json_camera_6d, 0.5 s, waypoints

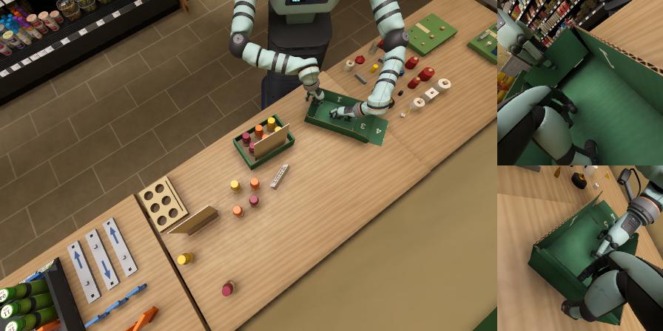R 289 -295 1033, -17 21 96, 89 46 5, 20, tips 13 20 104, 13 69 105, 5 37 62. L 426 -219 1056, 6 32 94, 96 25 -15, 30, tips 14 -10 91, 13 -68 92, 5 -36 63. Base. Camera 956, -6 -32 -95
{"right": {"position": [0.289, -0.295, 1.033], "rotation": [0.434, -0.862, 0.263, 0.885, 0.462, 0.053], "gripper": 0.020, "thumb": [0.013, 0.020, 0.104], "index": [0.013, 0.069, 0.105], "middle": [0.005, 0.037, 0.062]}, "left": {"position": [0.426, -0.219, 1.056], "rotation": [0.286, -0.911, 0.296, 0.956, 0.253, -0.147], "gripper": 0.030, "thumb": [0.014, -0.010, 0.091], "index": [0.013, -0.068, 0.092], "middle": [0.005, -0.036, 0.063]}, "base": [0.000, 0.000, 0.000]}

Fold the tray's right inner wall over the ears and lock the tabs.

{"right": {"position": [0.293, -0.291, 1.036], "rotation": [0.434, -0.861, 0.266, 0.863, 0.482, 0.153], "gripper": 0.014, "thumb": [0.013, 0.025, 0.104], "index": [0.013, 0.067, 0.105], "middle": [0.005, 0.036, 0.062]}, "left": {"position": [0.430, -0.215, 1.066], "rotation": [0.286, -0.913, 0.289, 0.956, 0.253, -0.149], "gripper": 0.030, "thumb": [0.012, -0.008, 0.090], "index": [0.013, -0.067, 0.093], "middle": [0.005, -0.036, 0.063]}, "base": [0.000, 0.000, 0.000]}
